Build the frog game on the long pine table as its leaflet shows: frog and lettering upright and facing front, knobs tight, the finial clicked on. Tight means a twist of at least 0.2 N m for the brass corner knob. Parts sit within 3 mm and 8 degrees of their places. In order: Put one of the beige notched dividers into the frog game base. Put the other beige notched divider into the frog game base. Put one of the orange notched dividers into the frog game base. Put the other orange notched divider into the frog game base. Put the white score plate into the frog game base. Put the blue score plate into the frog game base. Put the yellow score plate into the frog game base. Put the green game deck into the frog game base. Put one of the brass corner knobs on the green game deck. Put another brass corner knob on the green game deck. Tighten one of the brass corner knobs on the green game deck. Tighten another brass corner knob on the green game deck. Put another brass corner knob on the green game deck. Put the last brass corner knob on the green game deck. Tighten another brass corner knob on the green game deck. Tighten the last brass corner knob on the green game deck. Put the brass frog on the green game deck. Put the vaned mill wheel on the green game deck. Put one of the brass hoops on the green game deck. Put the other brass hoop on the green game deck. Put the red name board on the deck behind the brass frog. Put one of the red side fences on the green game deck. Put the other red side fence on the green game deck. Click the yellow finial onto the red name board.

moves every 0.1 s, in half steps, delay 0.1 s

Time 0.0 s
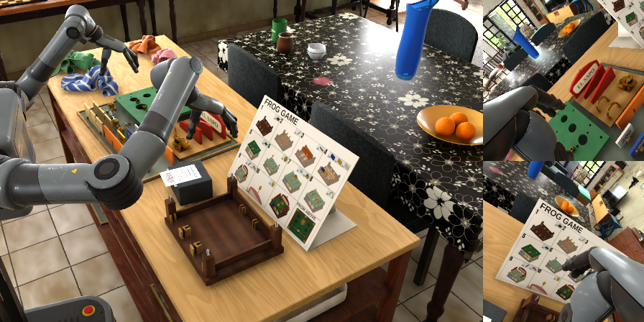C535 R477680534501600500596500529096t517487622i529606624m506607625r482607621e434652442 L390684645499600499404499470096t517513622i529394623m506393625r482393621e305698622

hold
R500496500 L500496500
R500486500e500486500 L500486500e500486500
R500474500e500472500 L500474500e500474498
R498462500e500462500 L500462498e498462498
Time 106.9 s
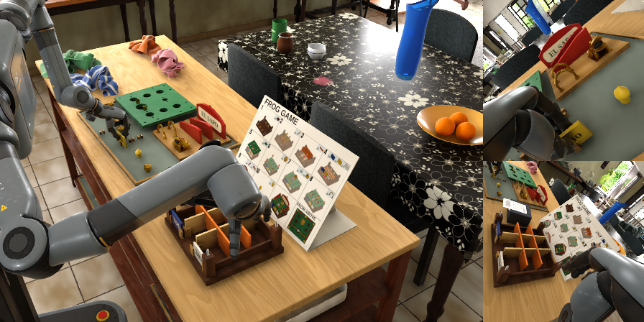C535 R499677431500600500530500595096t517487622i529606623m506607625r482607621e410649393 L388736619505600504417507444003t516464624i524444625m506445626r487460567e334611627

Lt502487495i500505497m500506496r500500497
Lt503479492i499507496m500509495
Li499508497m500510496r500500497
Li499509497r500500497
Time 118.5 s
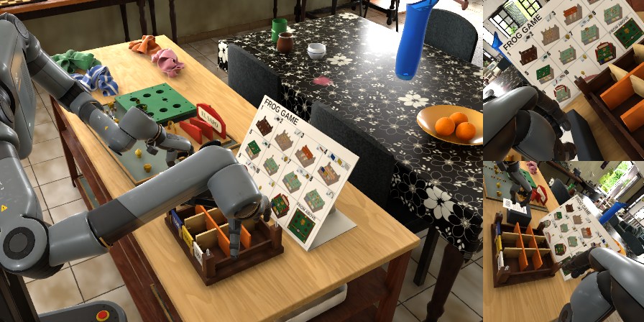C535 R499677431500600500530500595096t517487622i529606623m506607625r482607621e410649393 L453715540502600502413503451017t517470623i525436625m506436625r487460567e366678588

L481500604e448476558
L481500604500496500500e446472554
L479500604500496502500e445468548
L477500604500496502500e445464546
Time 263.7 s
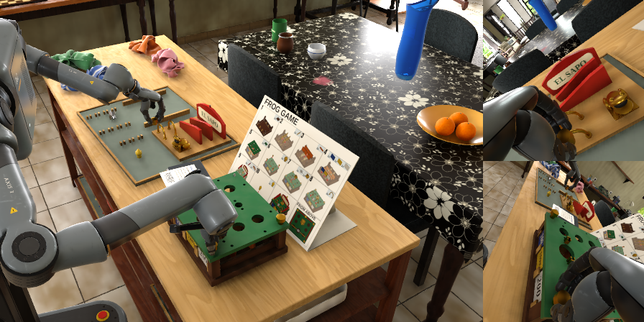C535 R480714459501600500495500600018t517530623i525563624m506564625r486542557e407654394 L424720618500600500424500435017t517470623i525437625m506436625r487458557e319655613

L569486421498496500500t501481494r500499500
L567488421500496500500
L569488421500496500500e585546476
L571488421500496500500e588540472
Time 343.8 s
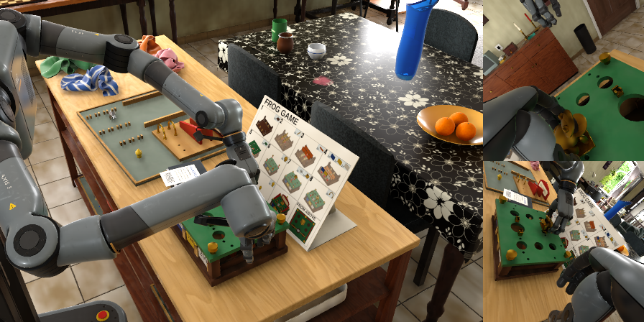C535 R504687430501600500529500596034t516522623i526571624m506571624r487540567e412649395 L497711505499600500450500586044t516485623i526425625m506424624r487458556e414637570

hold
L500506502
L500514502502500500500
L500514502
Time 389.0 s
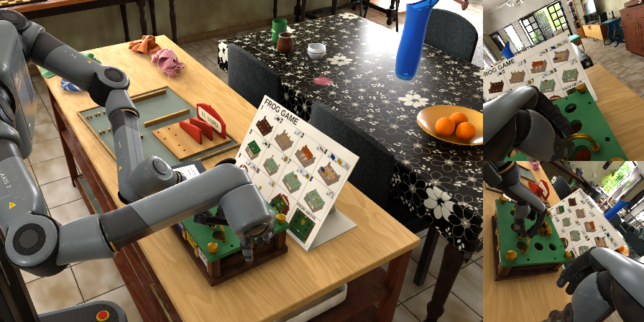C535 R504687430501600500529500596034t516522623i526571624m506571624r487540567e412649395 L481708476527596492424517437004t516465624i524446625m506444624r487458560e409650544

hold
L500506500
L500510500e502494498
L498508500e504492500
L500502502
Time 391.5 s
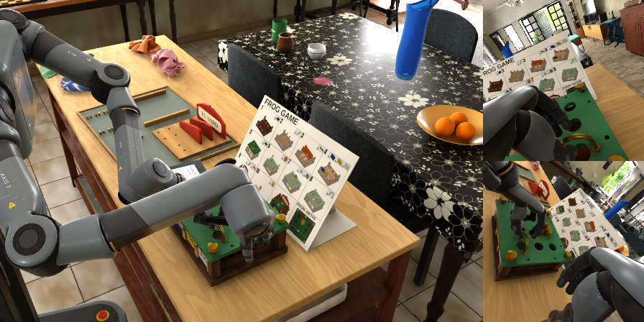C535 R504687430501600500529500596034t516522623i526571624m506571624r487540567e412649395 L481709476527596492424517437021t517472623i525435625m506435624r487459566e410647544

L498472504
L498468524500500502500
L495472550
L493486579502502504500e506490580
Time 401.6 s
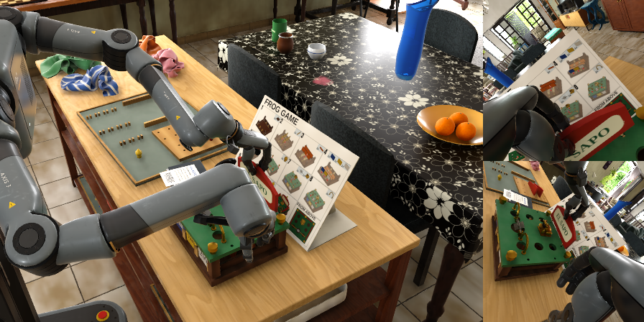C535 R504687430501600500529500596034t516522623i526571624m506571624r487540567e412648395 L509697512506600504412507453005t517466623i524444624m506445624r486458556e417629558

L502512506496498498500
L500510502
L498508500
L498508498
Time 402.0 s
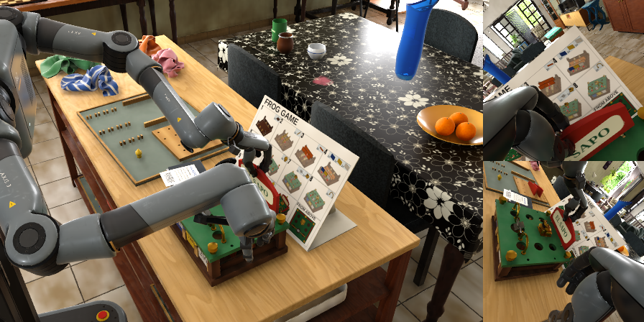C535 R504687430501600500529500596034t516522623i526571624m506571624r487540567e412648395 L509699513507600502413507452005t517466623i524444624m506445624r486458556e417631559

hold
L500508500
hold
hold
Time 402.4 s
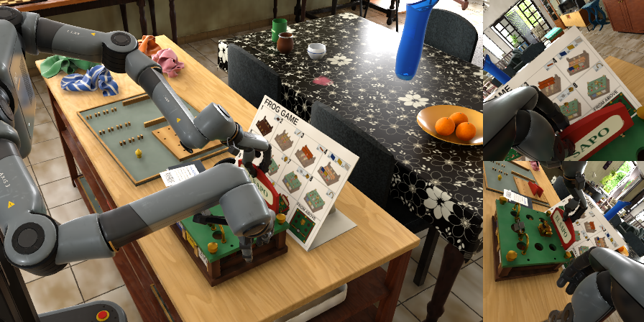C535 R503687430501600500529500596034t516522623i526571624m506571624r487540567e412648395 L509699513507600502413507452005t517466623i524444624m506445624r486458556e417631558

L498502500
L498496500
L500492500
L502488500
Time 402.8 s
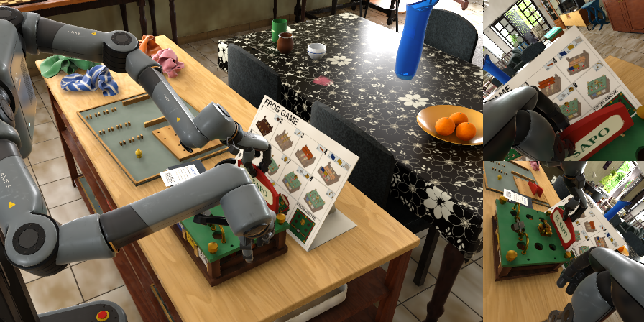C535 R504687430501600500529500596034t516522623i526571624m506571624r487540567e412648395 L509698513506600502413507452005t517466623i524444624m506445624r486458556e417630559

L500490500
hold
L498498500
hold
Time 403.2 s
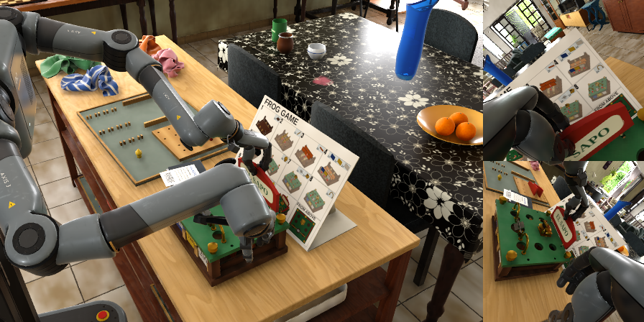C535 R504687430501600500529500596034t516522623i526571624m506571624r487540567e412648395 L509697513506600502412507452005t517466623i524444624m506445624r486458556e417630559

hold
L498502500500500502500
L498504498
L498502498498500502500
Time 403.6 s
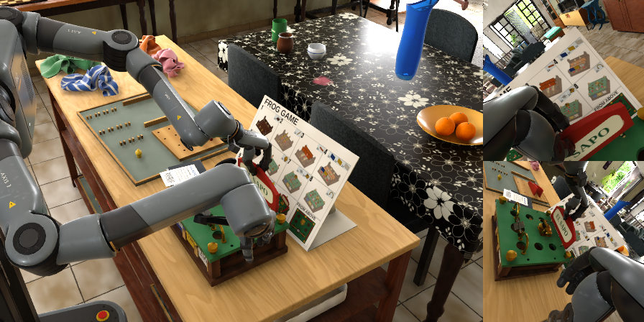C535 R504687430501600500529500596034t516522623i526571624m506571624r487540567e412648395 L509698512506600503412506452005t517466623i524444624m506445624r486458556e417630559

hold
hold
hold
L500502500
L500504500500500498500
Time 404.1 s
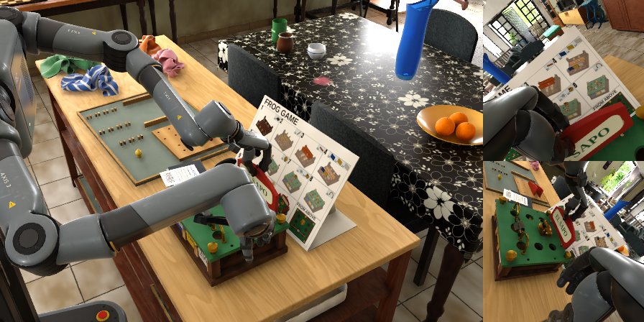C535 R504687430501600500529500596034t516522623i526571624m506571624r487540567e412648395 L509698512505600502412505452005t517466623i524444624m506445624r486458556e417630559

L500504500
L500504502
L500502502
hold
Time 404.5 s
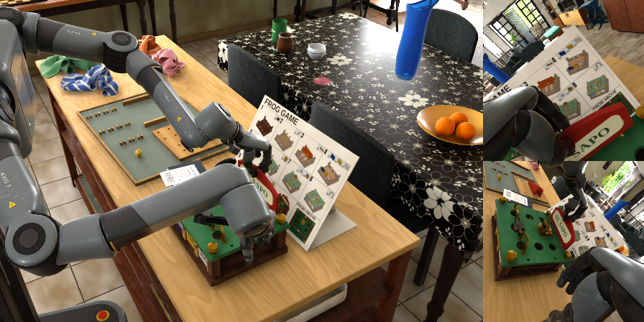C535 R504687430501600500529500596034t516522623i526571624m506571624r487540567e412648395 L509699513506600502412506452005t517466623i524444624m506445624r486458556e417631559

hold
L498500500
Le504490500
L498500498
hold
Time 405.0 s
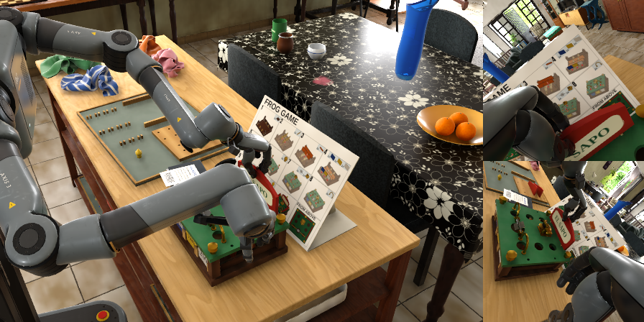C535 R504687430501600500529500596034t516522623i526571624m506571624r487540567e412649395 L509699512506600502412506452005t517466623i524444624m506445624r486458556e417630559

L500500498
L502500500
hold
L500500502
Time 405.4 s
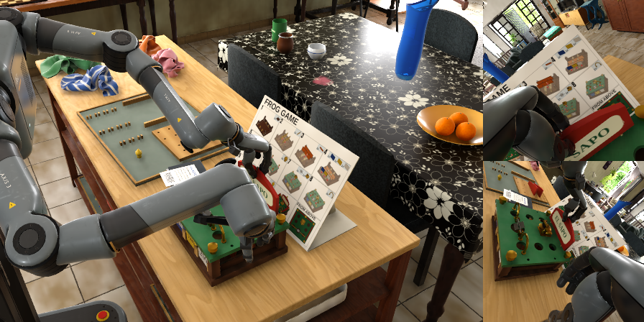C535 R504687430501600500529500596034t516522623i526571624m506571624r487540567e412649395 L509699512506600502412506452005t517466623i524444624m506445624r486458556e417630558

hold
L498500502
L498502500
hold
Li499510496m500507497
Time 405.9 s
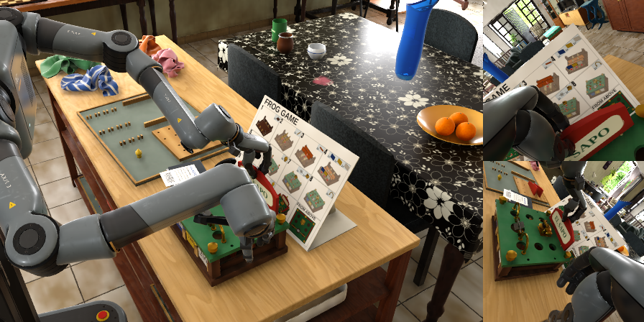C535 R504687430501600500529500596034t516522623i526571624m506571624r487540567e412649395 L509700512506600502412506452005t517466623i524444624m506445624r486458556e417630558

hold
hold
hold
L500506500
L500512500502500500500
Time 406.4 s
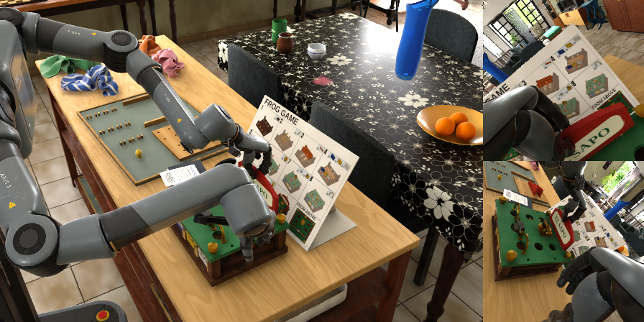C535 R504687430501600500529500596034t516522623i526571624m506571624r487540567e412649395 L509701512506600502412506452005t517466623i524444624m506444624r486458556e417630558

hold
hold
hold
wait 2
Lt501491497i500505498m500504498
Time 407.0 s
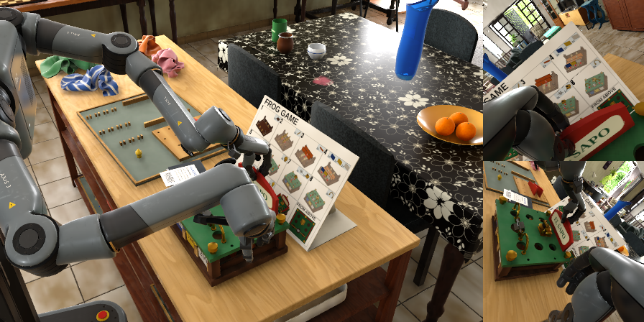C535 R504687430501600500529500596034t516522623i526571624m506571624r487540567e412649395 L509701512506600503412506452006t517467623i524444624m506444625r486458556e417631557

Lt501500500i500501500m500501500
L500498500t500501500i500499500m500499500
L500494500t500501500i500498500m500498500
L500484500t500501500i500498500m500497500
L500472500t500502500i500497500m500497500
L500462502t500506500i501493500m500492500r500501504
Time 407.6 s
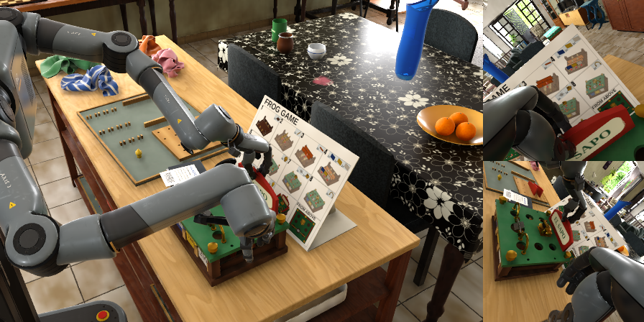C535 R504687430501600500529500596034t516522623i526571624m506571624r487540567e412649395 L509698512506600503412506452011t517469623i525441625m506441625r486458556e417629558

L498460504t500505500r500502506
L491466521t500502500r500502508
L483478541500498500500i500498500
L473498566i500499500r500500504
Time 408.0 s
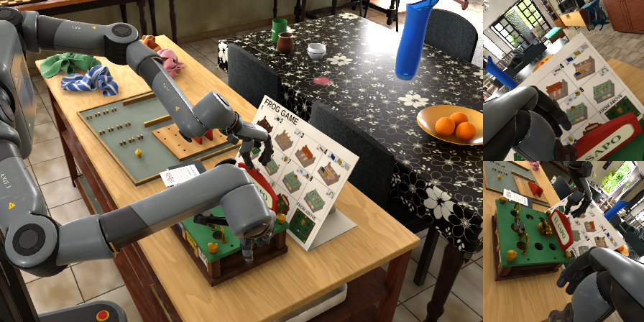C535 R504687430501600500529500596034t516522623i526571624m506571624r487540567e412649395 L507691517506600503413507452021t517473623i525435624m506434625r487460564e417626566

L466516587500498500500e478496588
L462522595r500500502e472496588
L462524593500498502500e466498583
L462524593e463498577
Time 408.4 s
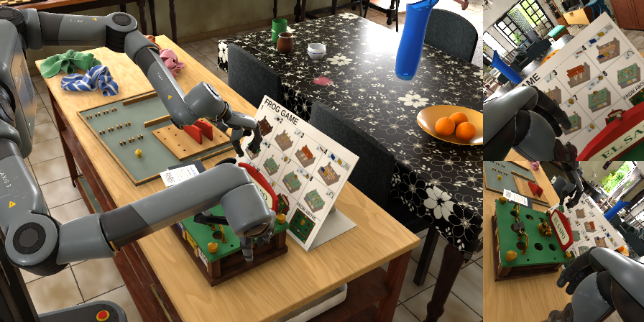C535 R504687430501600500529500596034t516522623i526571624m506571624r487540567e412648395 L500695537506600503413507450021t517472623i525435624m506434625r487460566e411625585

L462524593500498502500e459500573
L462522591e457498567
L462524593500498500500e452496563
L462524593500496500500e452496557
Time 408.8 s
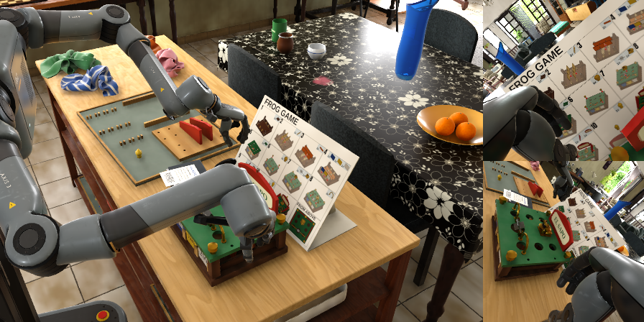C535 R504687430501600500529500596034t516522623i526571624m506571624r487540567e412648395 L491700557506600503414507449021t517472623i525435624m506434625r487460567e401625601

L462524591e451498551
L462524593e451498547
L464522593502498500500e449496544
L462524593e449494540
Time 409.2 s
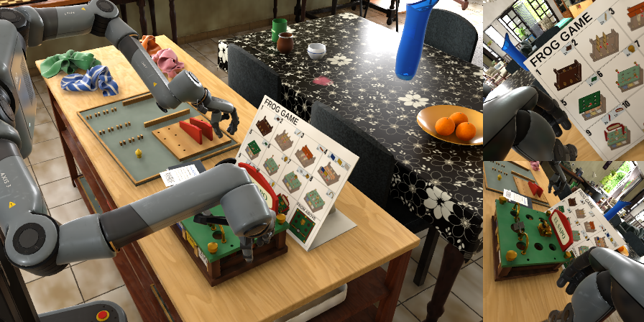C535 R504687430501600500529500596034t516522623i526571624m506571624r487540567e412648395 L484705575506600503415506448021t517472623i525435624m506434625r487460567e393624609

L462522593500498500500
L462524595
L462522593500498500500
L462522591e455494523
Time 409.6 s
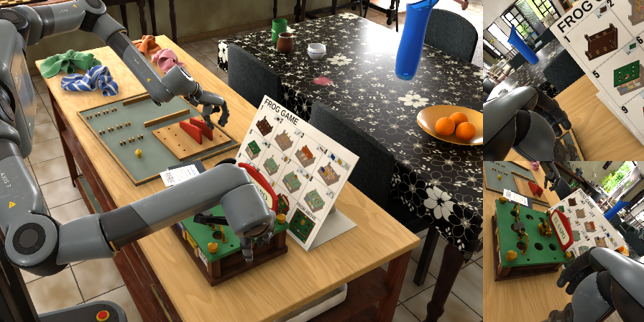C535 R504687430501600500529500596034t516522623i526571624m506571624r487540567e412648395 L475711599506600504416507447021t517472623i525435624m506434625r487460567e378623620

L462522591500498500500e461490519
L462524593500496500500
L462524593
L462522593502498500500
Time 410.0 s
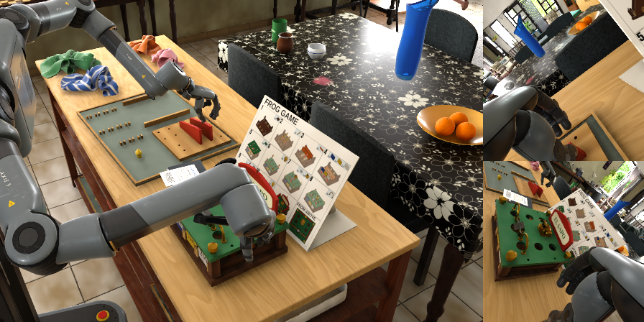C535 R504687430501600500529500596034t516522623i526571624m506571624r487540567e412648395 L467716619505600504417507445021t517472623i525435624m506434625r487460567e369622623

L466522587
L476524560500498500500
L486524535
L495516512
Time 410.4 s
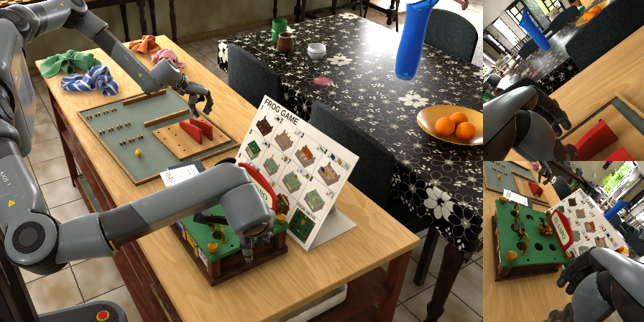C535 R504687431501600500529500596034t516522623i526571624m506571624r487540567e412648395 L462721633505600504417507444021t517472623i525435624m506434625r487460567e364623625

L498506502
hold
hold
L500512500e508500497
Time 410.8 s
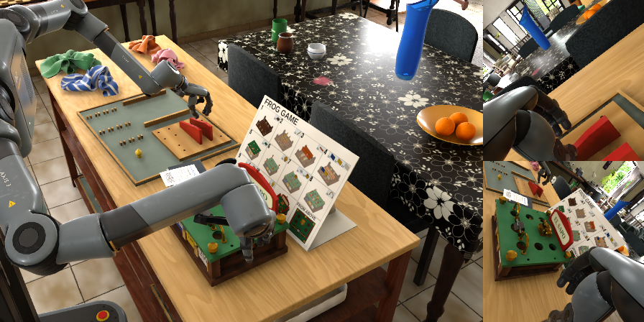C535 R504687430501600500529500596034t516522623i526571624m506571624r487540567e412648395 L461722633505600504417507444021t517472623i525435624m506434625r487460567e364624625

L500528500e512510495
L502534500e510526495
L500538500e508528493
L500534502
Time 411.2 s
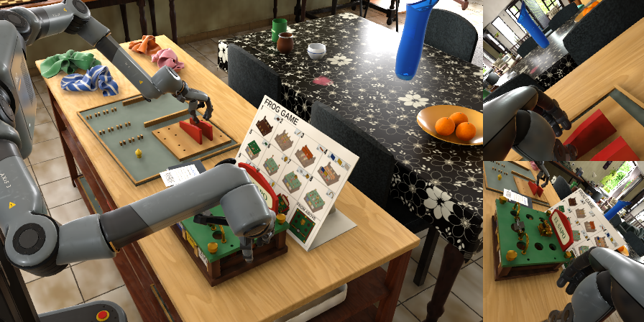C535 R504687430501600500529500596034t516522623i526571624m506571624r487540567e412649395 L462728633505600504417507444021t517472623i525435624m506434625r487460567e366627624

L500530500
L498520500
hold
hold
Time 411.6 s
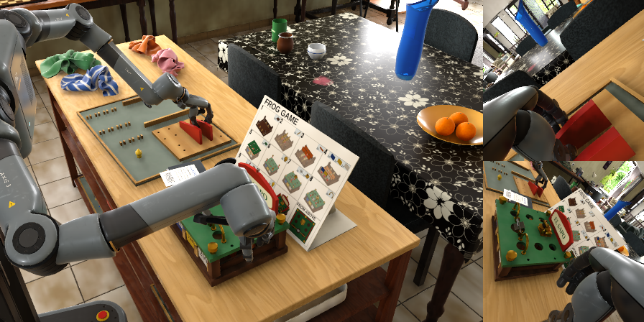C535 R504687430501600500529500596034t516522623i526571624m506571624r487540567e412648395 L462734634505600504417507444021t517472623i525435624m506434625r487460567e367632622

hold
Lt500496500i500504500m500505500
hold
Lt500496500i500505500m500505500
Lt500496500i500505500m500505500
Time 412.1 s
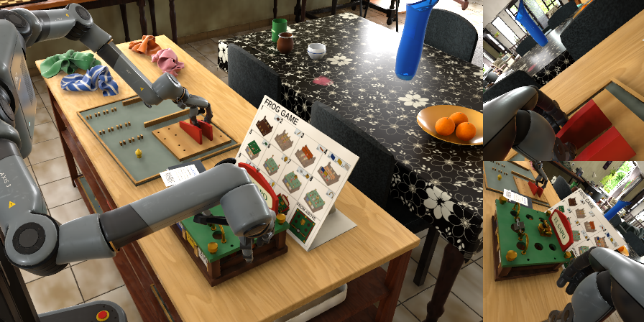C535 R504687430501600500529500596034t516522623i526571624m506571624r487540567e412648395 L462734634505600504417507444013t517469623i525438625m506439625r487460567e367632622

Lt500496500i500505500m500505500
Lt500496500i500505500m500505500
Lt500501500i500505500m500501500
Lt500496499i500502500m500502499
